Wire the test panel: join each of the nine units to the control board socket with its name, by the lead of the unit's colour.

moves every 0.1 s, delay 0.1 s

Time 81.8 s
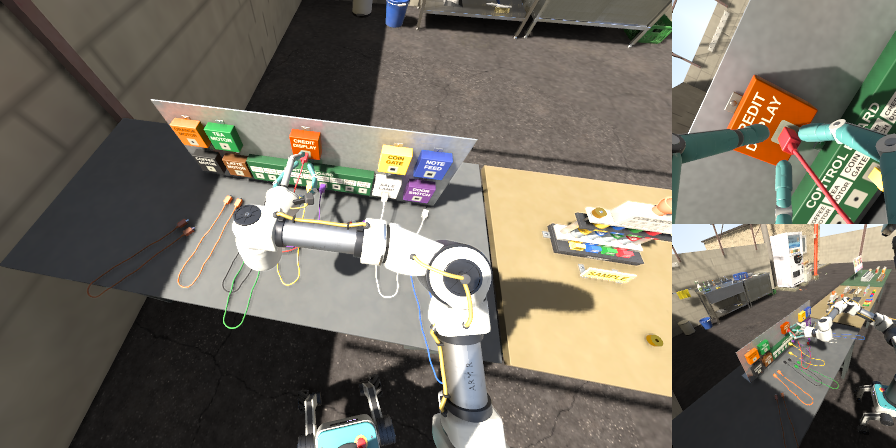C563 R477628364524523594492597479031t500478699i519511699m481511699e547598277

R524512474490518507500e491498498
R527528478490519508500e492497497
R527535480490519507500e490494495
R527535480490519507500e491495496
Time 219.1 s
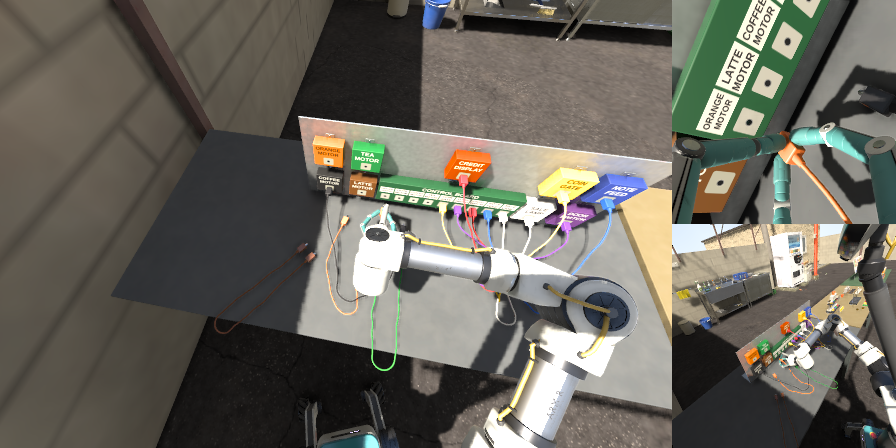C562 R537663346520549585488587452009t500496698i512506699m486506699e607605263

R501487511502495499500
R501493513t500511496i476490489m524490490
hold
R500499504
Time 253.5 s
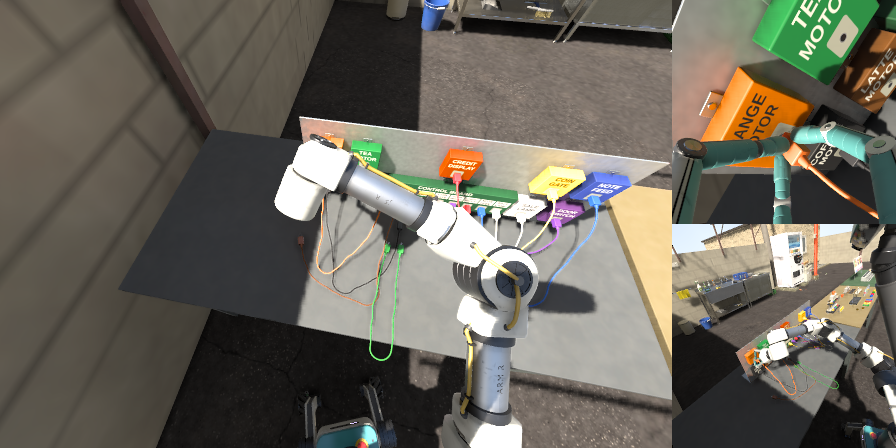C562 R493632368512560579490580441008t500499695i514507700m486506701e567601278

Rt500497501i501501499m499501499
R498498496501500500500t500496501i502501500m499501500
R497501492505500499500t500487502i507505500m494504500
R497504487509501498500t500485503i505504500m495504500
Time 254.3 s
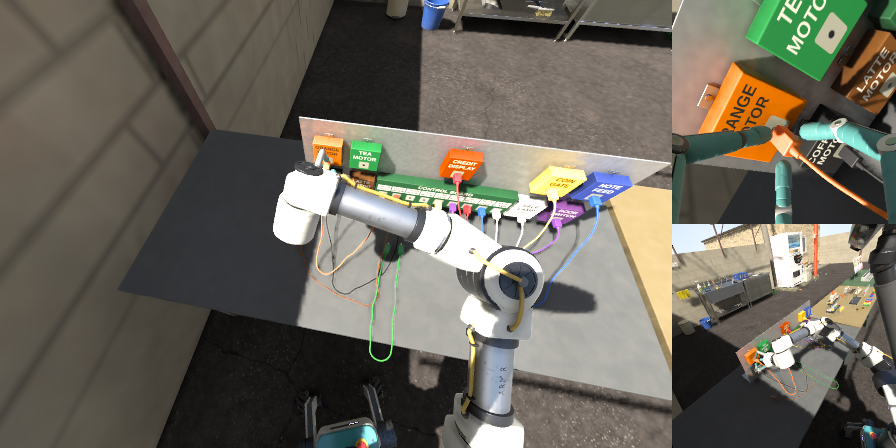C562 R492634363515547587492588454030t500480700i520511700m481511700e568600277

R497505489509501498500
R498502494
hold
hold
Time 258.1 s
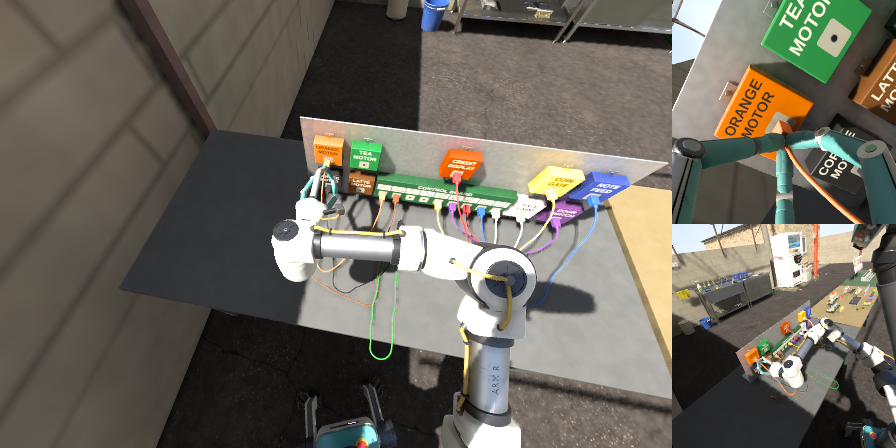C562 R493635364517518597497598483002t500494698i506505700m494505700e566600279

R506500514
hold
hold
hold
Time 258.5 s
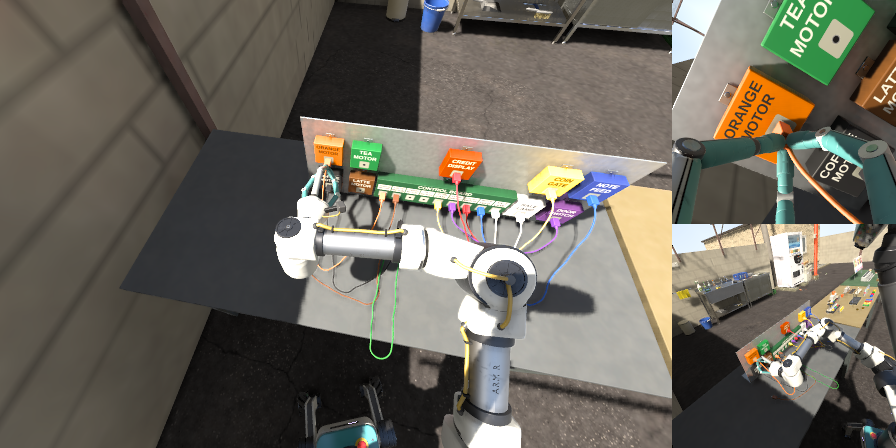C562 R493635365517518597497598482002t500495698i507505699m494505699e567601280

R503500508t500509497i486490494m515490494
R501500503t500499499i496496497m504496497
R500499501t500488501i508503500m492503500
R499498499t500485501i512506500m488506500
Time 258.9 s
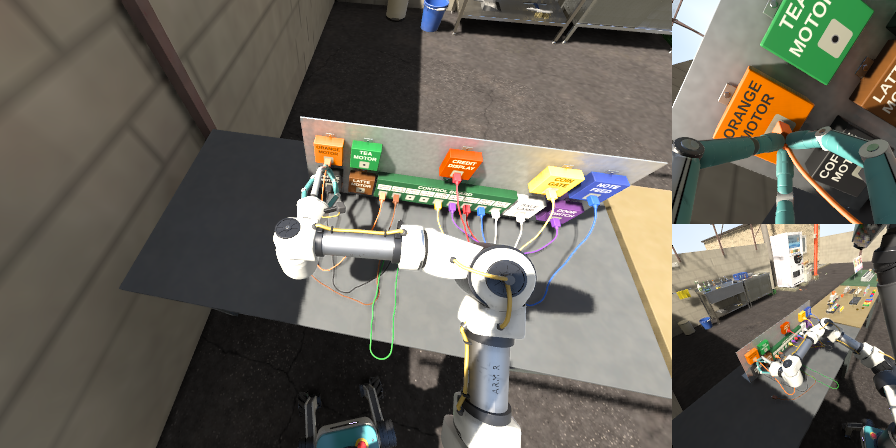C562 R493635364517518597497598482005t500491698i507504698m493505698e567601278

R499497497t500485502i513507502m487507502
R498496496t500493501i507504501m488506502
R497490492498499500500t500499500i502501500m497501500
R496484488496498500500i499500500m501500500
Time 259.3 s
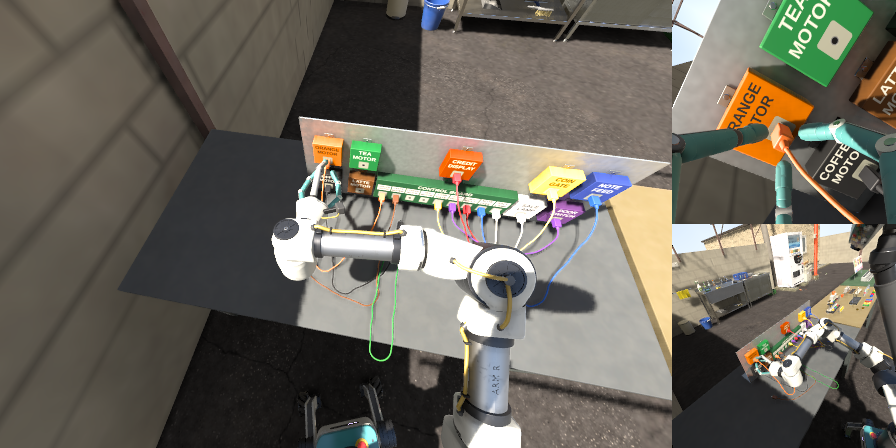C563 R492634363517518597497598482033t500477700i519511700m479512700e566600277

R493479478493496500500m503499500
R489481467490495500500
R483494458487493500500e503490494
R479511454485493500500e500495497
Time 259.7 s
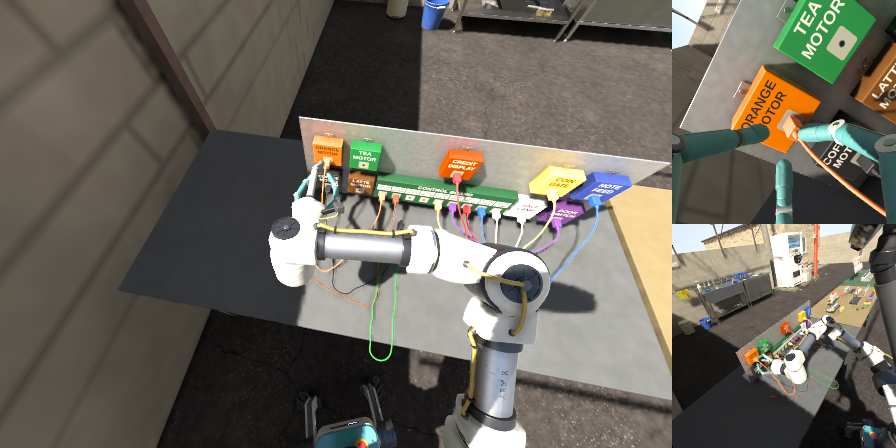C562 R489629354512528595498596472030t500478699i518511700m482511700e568596275

R477527454485492500500
R478536457485493500500
R480541460484493500500
R481543462484493501500
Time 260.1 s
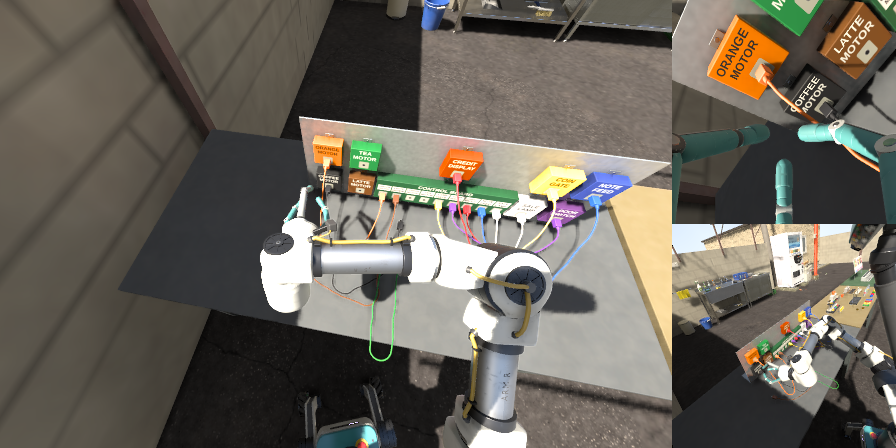C562 R481641339504544590501590456030t500478699i518511700m482511700e567597276

R481546464484492501500
R483547467484492501500
R486547474485492500500e500523511
R491545483486493500500e504523510
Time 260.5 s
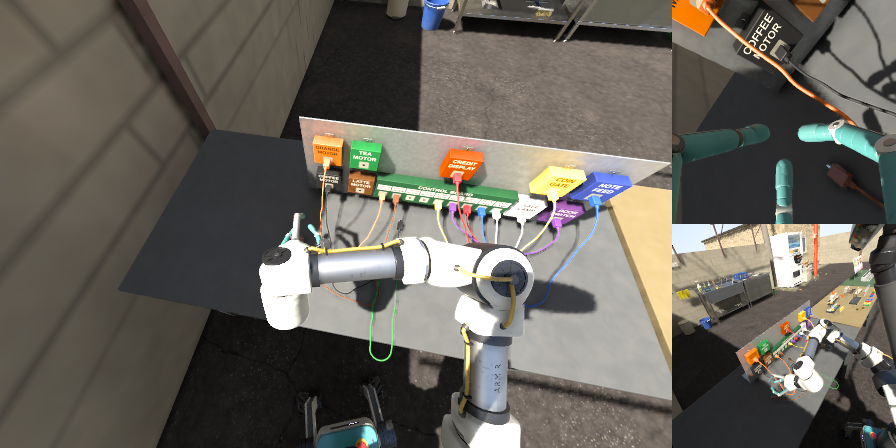C562 R475658327496559580505580441030t500478699i518511700m482511700e566603279

R495541493489494500500
R498536498490496500500
R499528501493497500500
R499521502494497500500
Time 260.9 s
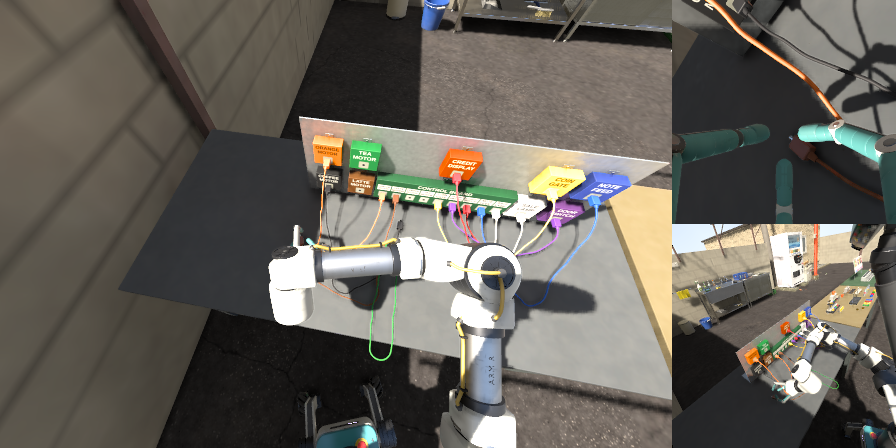C562 R474671326492569572509573432030t500478699i518511700m482511700e567610282

R500512501
R500505500
hold
hold
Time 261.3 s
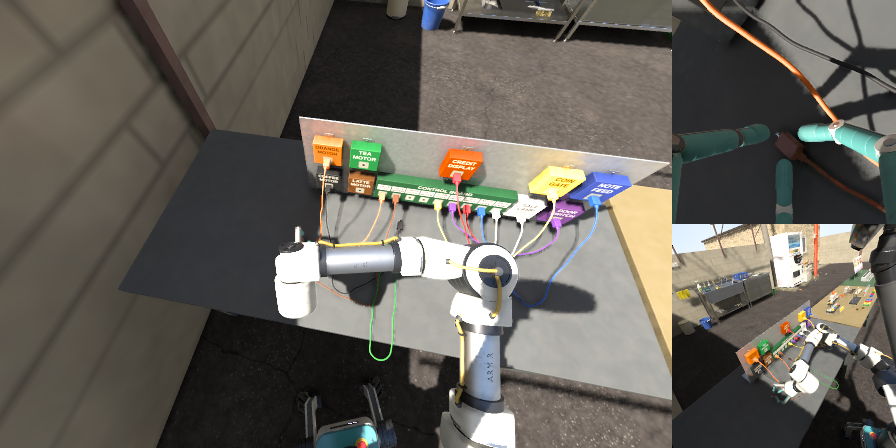C562 R474675326491571570510571430030t500478699i518511700m482511700e569612283

hold
R496502503500499501500
R493506507500498501500
R492511509500497501500
R493514508
R495514504
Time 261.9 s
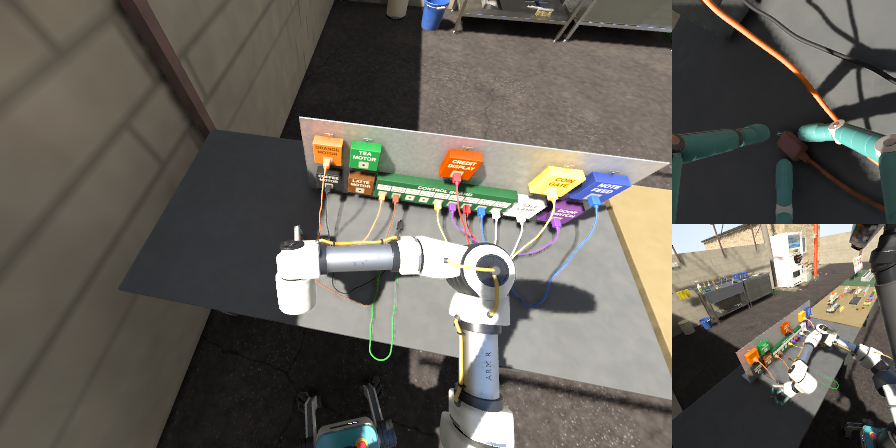C563 R472677328488571570511571430030t500478699i518511700m482511700e568615284

R497512501500499500500
R498507500
hold
hold
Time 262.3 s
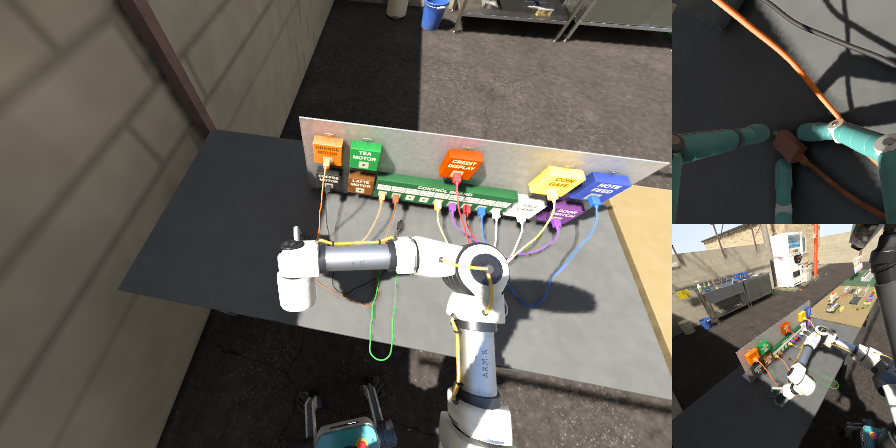C562 R471681329488571570512571430029t500478699i518509699m482509699e568617285

Rm499502500
hold
Ri500503500
Rt500504500i496500500m503500501
hold
Rt500504500m503499501
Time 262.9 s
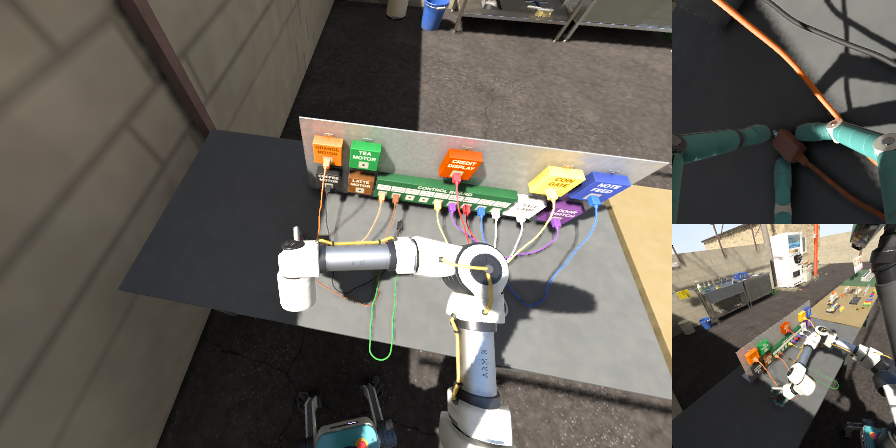C562 R471681329487571569512571430023t500481699i515508699m484508699e568617285

Rt500504500i496499500m504499500
Rt500504500m505499500
Rt500504500i500502500m501501500
Rt500504500i501502500m500502500
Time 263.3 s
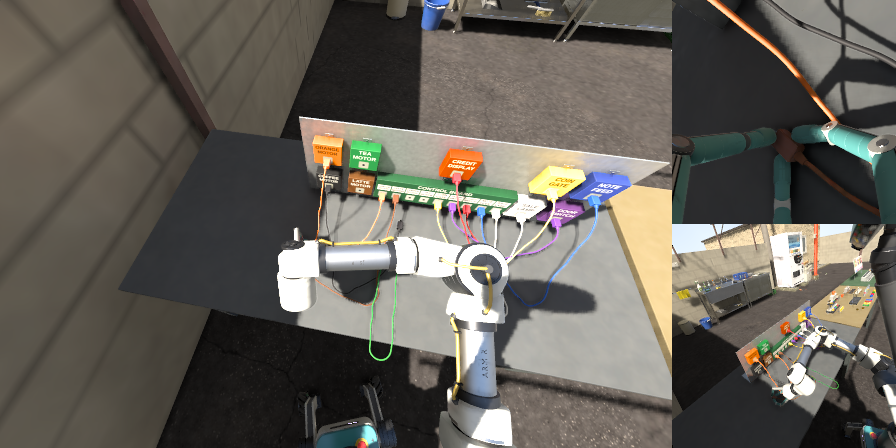C562 R471681329487571569512571430017t500486699i514506699m486506700e568617285

Rt500504500
Rt500504500
Rt500505500
Rt500506498i493497498m509497497
Rt500507497i490496497m511495497
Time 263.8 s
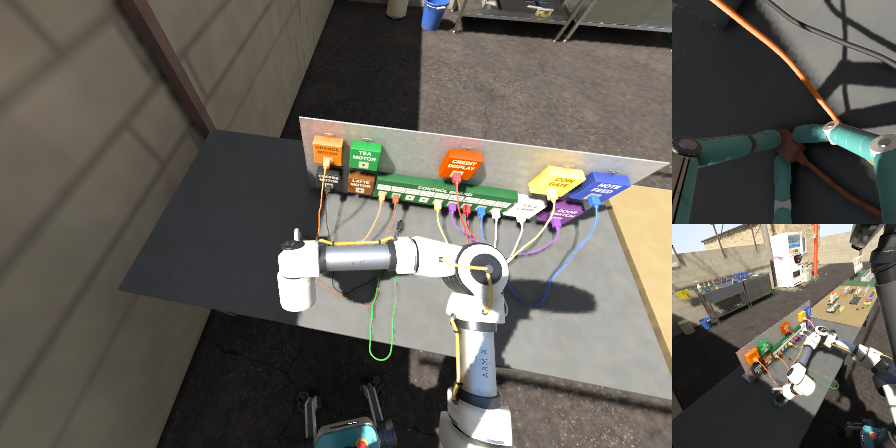C562 R471681329487571570512571430014t500491699i514507699m487507699e568617285

hold
Rt500507497i490496497m511495496
Rt500508498i488495497m512494496
Rt500508497i487494496m514494495
Rt500509497i486494495m515493495
Rt500511496i484493494m516492494
R499494499t500512496i483492494m518491493
R499485499t500512495i482491493m519491492
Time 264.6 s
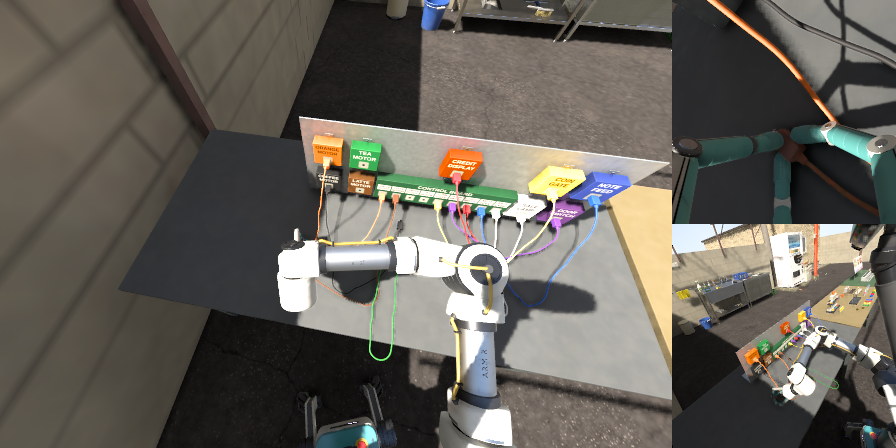C562 R471681329487571570512571430010t500493698i513506699m487505699e568617284

R499469499501502500500t500513495i480491492m521490492e500487496
R500453499502504500500t500513495i479490491m522489491e496476492
R504441500502506500500t500513495i477489491m523488490
R511435504503508500500
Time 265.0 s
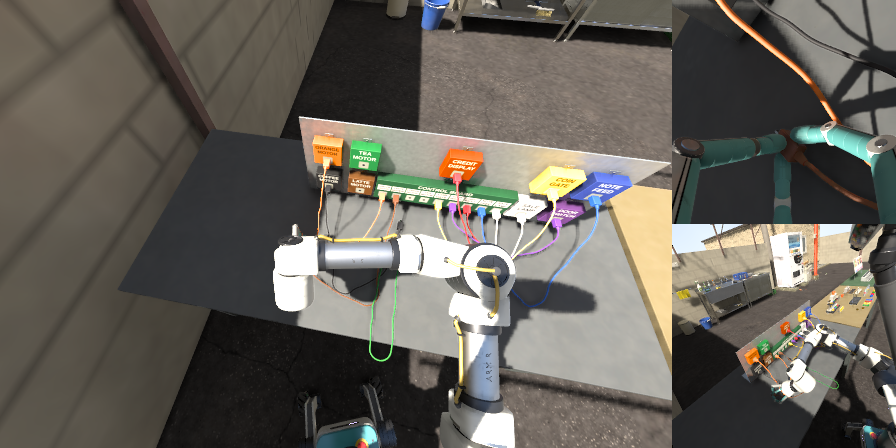C563 R472668329490570571509572431008t500496697i513506699m488505699e567610282

R520434509503509500500
R530437513503509500500
R538442517503509500500
R545449519503509500500
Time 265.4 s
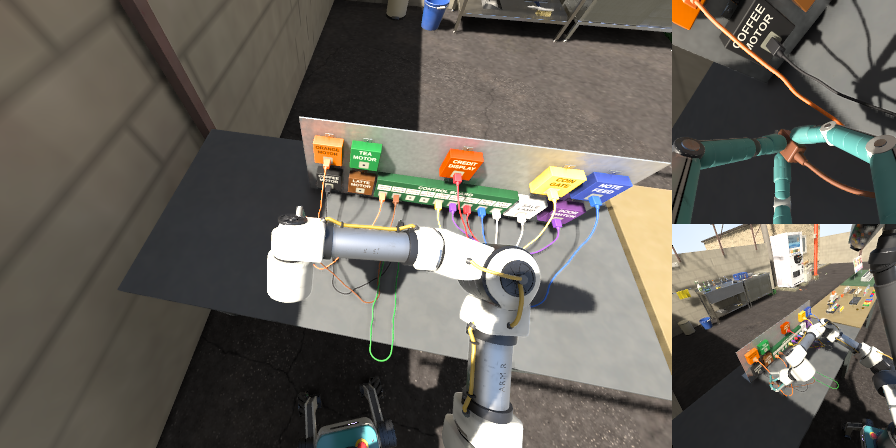C562 R481647333497568574502574432008t500496697i513506699m488505699e572601277

R550466522504509499500e532492489
R554491524504509499500e535501492
R555517525504509499500
R552537524503509500500
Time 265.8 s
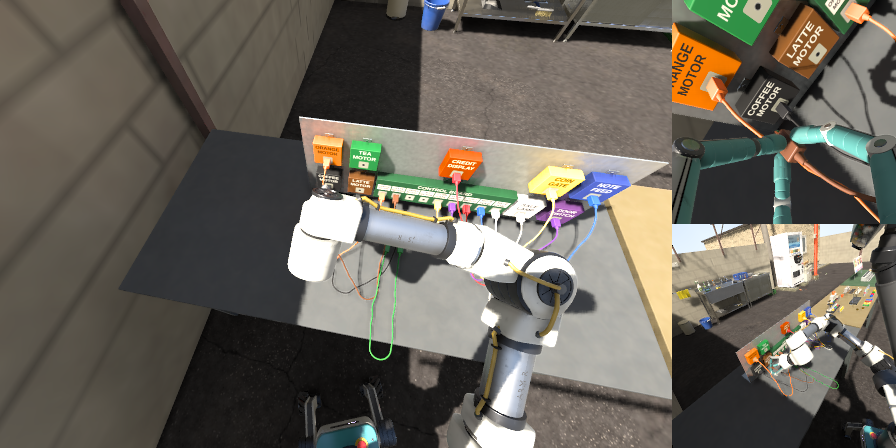C562 R499641342505564576496576436008t500496697i513506699m488505699e583601275

R545546522503509500500
R539547519503509500500
R531541520503507499500
R524533524
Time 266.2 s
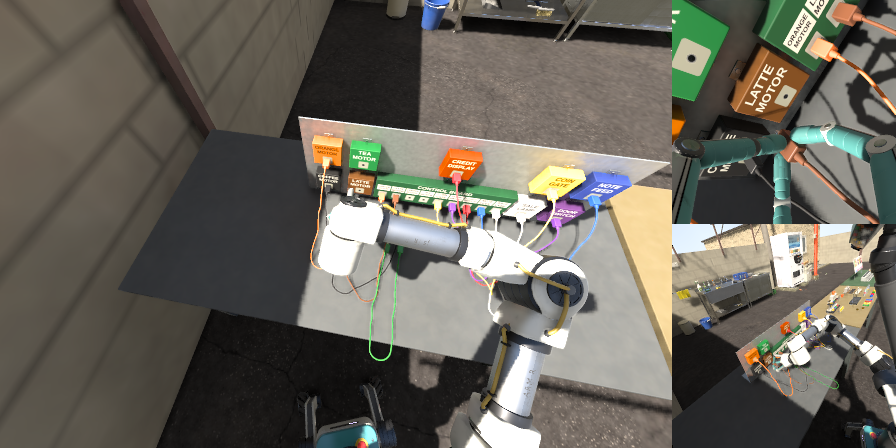C562 R513656350512562578490579439008t500496697i513506699m488505699e591609275

R515523525
R509514523
R504507517
hold
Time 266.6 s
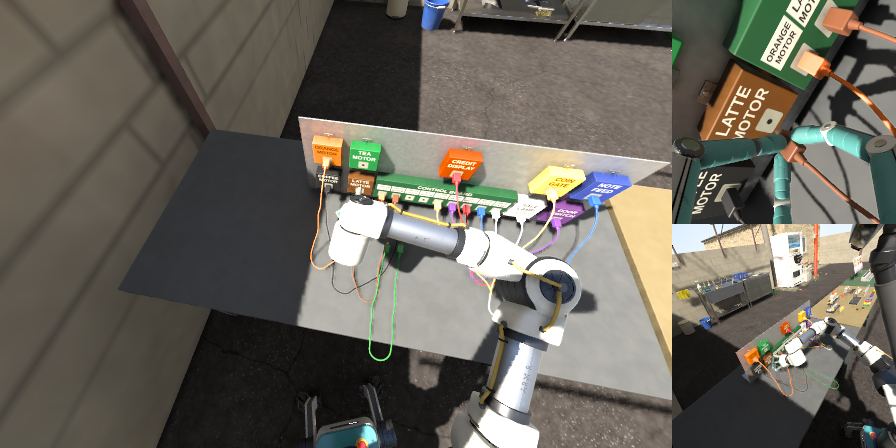C563 R518663358514561578489579439008t500496697i513506699m488505699e593613276

hold
hold
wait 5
R499500501501500501500
R499501503503500501500
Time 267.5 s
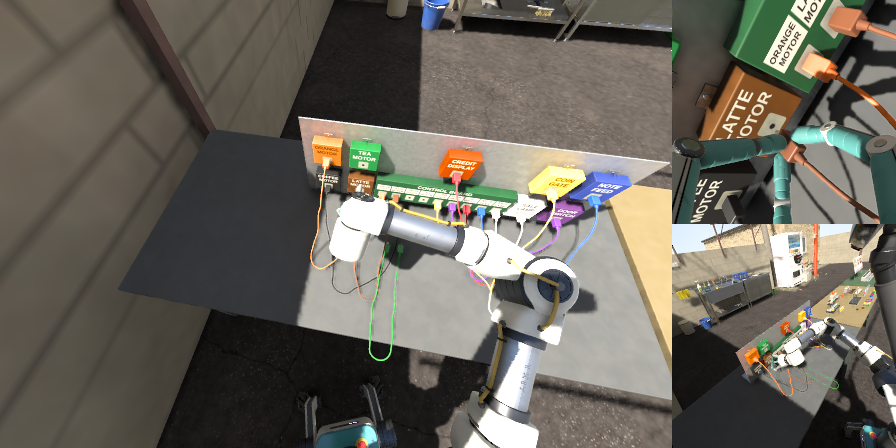C563 R518663359514561578489579440008t500496697i513506699m488505699e593614277

R500501504e498502501
R500500505
R500498504
R501499504
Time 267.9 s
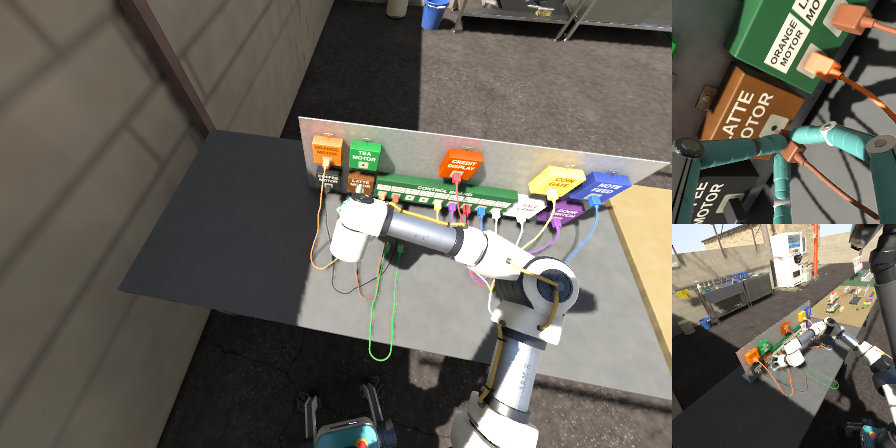C563 R518664361513560579488580442008t500496697i513506699m488505699e593614277

R501499504
R501499504
R501498504
R501499504
